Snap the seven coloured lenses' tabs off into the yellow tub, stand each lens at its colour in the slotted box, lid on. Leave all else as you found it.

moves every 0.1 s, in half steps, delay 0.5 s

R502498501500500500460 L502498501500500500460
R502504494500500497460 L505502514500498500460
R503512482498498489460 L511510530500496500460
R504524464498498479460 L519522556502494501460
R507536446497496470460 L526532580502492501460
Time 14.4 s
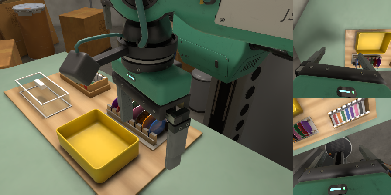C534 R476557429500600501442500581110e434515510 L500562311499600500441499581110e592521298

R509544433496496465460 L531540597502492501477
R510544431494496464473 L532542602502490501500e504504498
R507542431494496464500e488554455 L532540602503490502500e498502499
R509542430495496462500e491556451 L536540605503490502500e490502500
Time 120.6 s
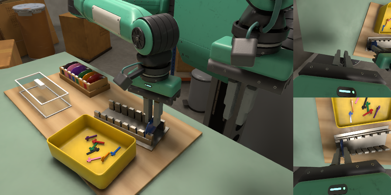C534 R504591354500600500415500552012e453532432 L538562324500600500426500568013e625527300

hold
R500496503
R500480503
R500462503
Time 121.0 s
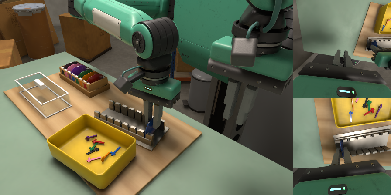C534 R504592354500600500415500552004e453532432 L539562324500600500427500568013e625527300

R500446503
R498440506
R488440516
R477448532500502500500
R456466554500506500500
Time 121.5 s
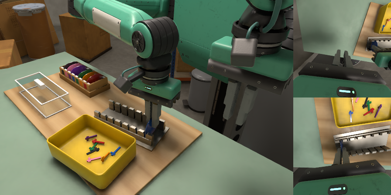C534 R504589354500600500415500552004e453530432 L538562324500600500426500568013e625527300

R436486575498508499500e449494574
R426496585500506497500e443502590
R424498588500506497500e447504595
R428498586500508500500
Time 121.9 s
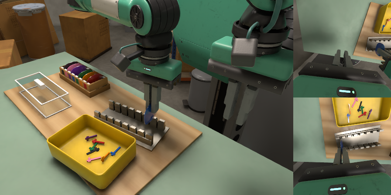C534 R502578356500600500415500552004e452525436 L539562324500600500426500568013e625527300

R428498586500508500500
R425498587500508500500
R425500587501506498500
R425500587501506498500
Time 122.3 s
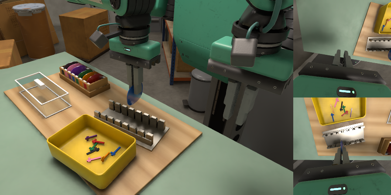C534 R489575371501600499417501556004e440524454 L538562324500600500427500568013e625527300

R426498585500508500500e483508606
R428498586500508500500e489508608
R428498586500508500500e494514604
R426498585498506499500e500516599
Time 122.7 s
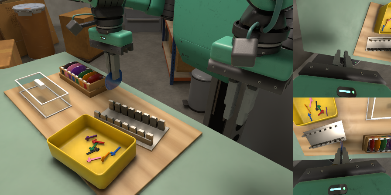C534 R474575388501600498421502561004e432527476 L539562324500600500426500568013e625527300

R430498580498506499500
R445498566500506500500
R462498546
R482498522
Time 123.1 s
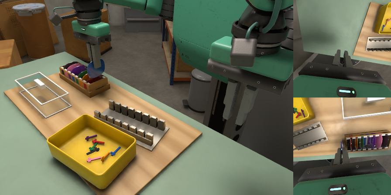C534 R458575406502600498424503565004e430529499 L539562324500600500427500568013e625527300

hold
R502498501500502500500
hold
hold
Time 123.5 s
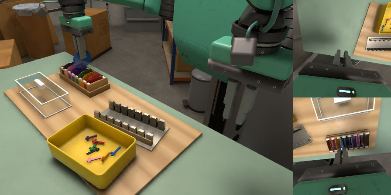C534 R445575421502600497427504568004e431532515 L538562324500600500426500568013e625527300

hold
hold
hold
hold
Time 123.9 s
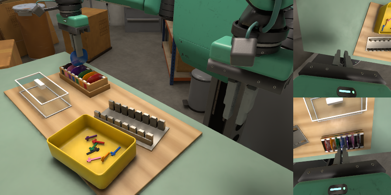C534 R443575423502600497427504569004e431532516 L538562324500600500426500568013e625527300

R503498500
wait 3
R502516501
R502534501
R502548501501498498500
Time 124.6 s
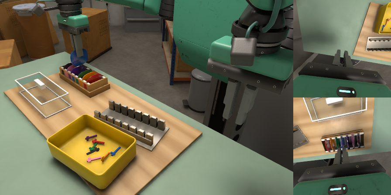C534 R444575422502600497428504569004e431532515 L538562324500600500427500568013e625527300

R502550501
R502546501500500500500e498514499
R500538503
R500530503
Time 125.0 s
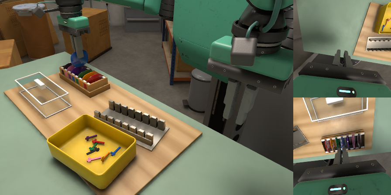C534 R444578422502600497428504569004e431534515 L538562324500600500426500568013e625527300

R502528501
R502518501
hold
hold
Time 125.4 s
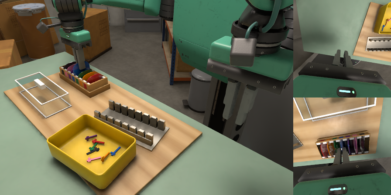C534 R444588422503600498427504568004e430537516 L538562324500600500426500568013e625527300

R500498503500500500510
R500498503500500500508
hold
hold
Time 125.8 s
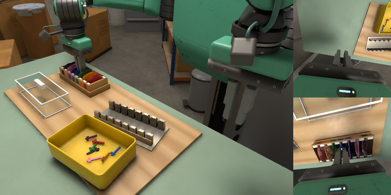C534 R444592422503600497427504568004e430539516 L538562324500600500426500568013e625527300

R502496501
R502484501
R502470501
R502458501
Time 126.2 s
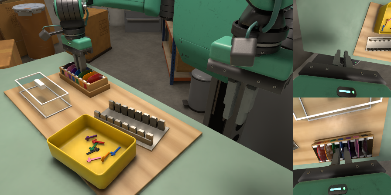C534 R444592422503600497427504568012e430539516 L538562324500600500426500568013e625527300

R498454499500500500540
R487462488500500500540
R473476473500500500538
R454492454502500501500
R439502441e493494438
